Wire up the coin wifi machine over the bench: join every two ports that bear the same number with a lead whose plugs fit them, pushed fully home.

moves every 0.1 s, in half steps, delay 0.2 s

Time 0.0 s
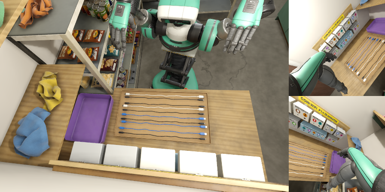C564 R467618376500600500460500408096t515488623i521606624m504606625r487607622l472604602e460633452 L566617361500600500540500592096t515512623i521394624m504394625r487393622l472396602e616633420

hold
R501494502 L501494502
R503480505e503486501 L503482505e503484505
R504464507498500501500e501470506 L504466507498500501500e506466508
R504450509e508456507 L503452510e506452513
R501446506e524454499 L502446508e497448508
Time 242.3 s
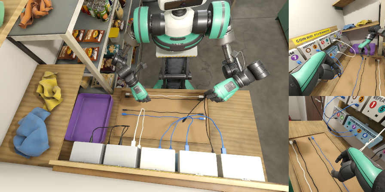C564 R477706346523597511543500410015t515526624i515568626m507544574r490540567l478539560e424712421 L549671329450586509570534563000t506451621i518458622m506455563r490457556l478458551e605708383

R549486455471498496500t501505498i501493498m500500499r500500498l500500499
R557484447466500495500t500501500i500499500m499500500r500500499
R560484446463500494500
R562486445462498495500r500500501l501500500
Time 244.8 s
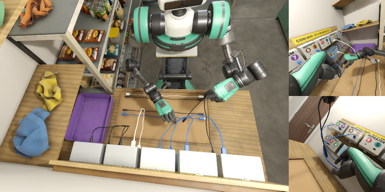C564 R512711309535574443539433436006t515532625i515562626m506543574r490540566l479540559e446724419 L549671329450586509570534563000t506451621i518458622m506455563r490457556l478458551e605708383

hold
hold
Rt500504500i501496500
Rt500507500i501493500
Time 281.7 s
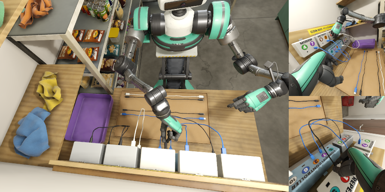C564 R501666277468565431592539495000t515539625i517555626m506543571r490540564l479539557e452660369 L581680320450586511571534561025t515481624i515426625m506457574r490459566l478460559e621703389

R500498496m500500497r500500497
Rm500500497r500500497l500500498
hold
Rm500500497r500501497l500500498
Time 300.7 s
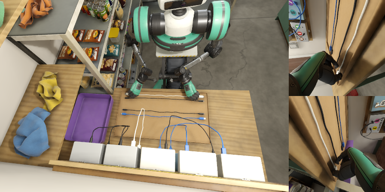C564 R439753374429571506491500400011t515528625i515565626m507544575r490540566l479539560e443717474 L557754364570571492511500599011t515471624i515435626m506457574r490460566l478461560e592730443

R487500502 L515500499
R483500502e485492501 L519498497
R484498499 L519498497
R488500499 L514500497
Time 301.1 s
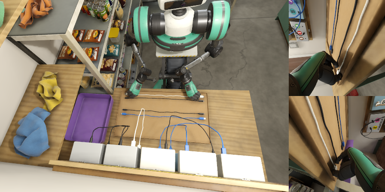C564 R437753374429571506491500400011t515529625i515565626m507544575r490540566l479539560e443717474 L559753363570571492511501599011t515472624i515435626m506457574r490460566l478461560e593730443

R494500501
R497500499 L504500498
Rt500503500i500497500 Lt500498500i500503500
R499502498t500505500i500495500 L499502498t500496500i501505500
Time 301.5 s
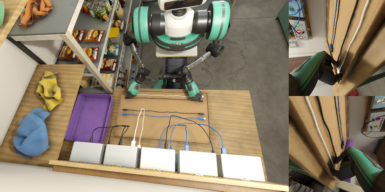C564 R435753374429571506491500400011t515528625i515565626m507544575r490540566l479539560e440716474 L561753363570571492511500599011t515472624i515435626m506457574r490460566l478461560e596729444

Rt500506500i500494500 Li501506500
R500502500t500505500i500494500 L500502500t500496500i501506500
R500502500t501504499i501496499 L500502500t500501500i500502500
Rt501511496i502488496m500500497r500500498l500500498 Lt501493498i501508497m500500499r500500499l500500499
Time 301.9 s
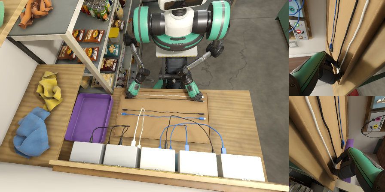C564 R435753374429571506491500400006t515532625i515561626m506544575r490540566l479539560e440716474 L561754363570571492511500599006t515469624i516439626m506457574r490460566l478461560e595729444

Rt502519493i503482492r500500497 Lt501486495i502515494m500500497r500500497l501500497
Rt502520493i503480492m500500497l500500497 Lt502480493i503519492
Rt503521493i504479492m500500497r500500497 L500502500m500500497r500500497
Ri504480492m500500497r500500497l501501497 Li503519493m500500497r500500497l501500497
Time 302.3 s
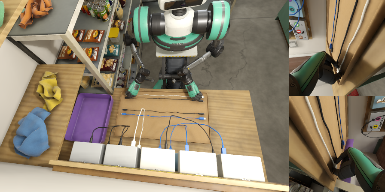C564 R435753374429570506491499400004t515533624i516560625m507544572r490540564l479539558e440716474 L561754363570571492511501599004t515468624i516441625m506457573r490460564l479461558e595729444

Rm500500497 Lm500500497r500500497
Rt502520493m500500497r500500497l501501498 Lm500500497r500500497
Rm500500497l500500498 Lm500500497r500500497l500500498
Rm500500497r500500497l500500498
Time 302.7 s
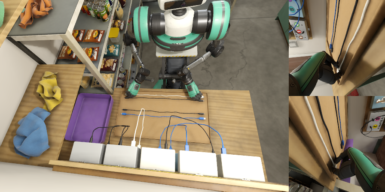C564 R435753374429570506490499400003t515534624i517560626m507544569r490540561l479540555e440716474 L561754363570570492511501599004t515468624i516441625m507456569r491460561l479461555e595729444

Lm500500497r500499498l500499498
Rt504519493m500500497r499501498l500501498
R503502501 L500498500m500500497r499499498
R503490501 L500486500
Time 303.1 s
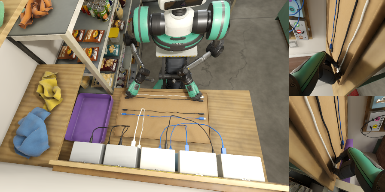C564 R435753374429570506490499400003t514534624i517560626m507544565r491540558l479540553e440716474 L561754363570570492511501599004t515468624i516441626m507456566r491460558l479460553e595729444

R506478499m500501499r500501499l500501499 L502474499t502485495i503516493m500499498r499499499l500499499
R516472496t504517494i501482493 L513470498499500503500t502490497i502510496
R533476495t503511497i499488496m500501499r500501499 L528474497501500506500t501492498i501508497r500498499l500499499
R555482495t503509498i499490497r500501499 L549482496502500513500
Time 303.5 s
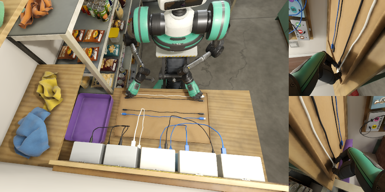C564 R436750373429571506491500400003t515534624i518560626m507545563r490541557l478542551e440716474 L562751362570571492511501599004t515468624i516442625m507456563r490459557l479459552e595729443

R574488492 L565488492500500518500t501492498
R580494490i501490497r500501499 L573496490502500521500
R573498490t501510497 L570504492502500521500t502489497i502510497e565468528
R555502493 L551514495500500518500t501487497i502512496
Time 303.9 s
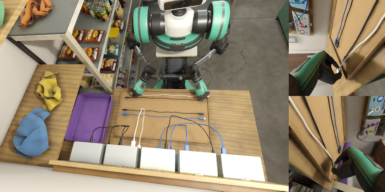C564 R448747372429571506491500400005t517533625i515560626m507545562r490542556l478542551e446721470 L572748361562578492511501599006t515469624i516441625m507455563r490458556l478458551e603727447

R536502496 L531518496499500512500t502485496i503514495
R517500498 L517520498t501488497i502513496
L506518499t501493498i501509497
R500500500 L500512500
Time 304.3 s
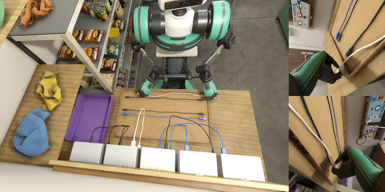C564 R459747371429570506491500400005t517533625i515560626m507545562r490543556l478542551e454725465 L582751360553584493511502599005t515468624i517441625m507455563r490457556l478458551e613721452

L498506501t501495498i501506498
L500504500t500498500i500502500
Lt500499500i500499500
Rt500509497 Lt500501500i500498500
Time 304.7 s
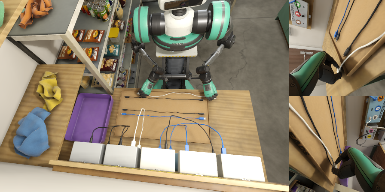C564 R459747371429571506491500400005t517533625i515560626m507545562r490543556l478542551e454725465 L582753360553584493511502599006t515469624i516441625m507455563r490457556l478458551e614721453

Lt500501500i500498500
Lt500502500i500498500
Lt500504500i500496500
Lt500503500i500496500m500500502r500501502l500501501
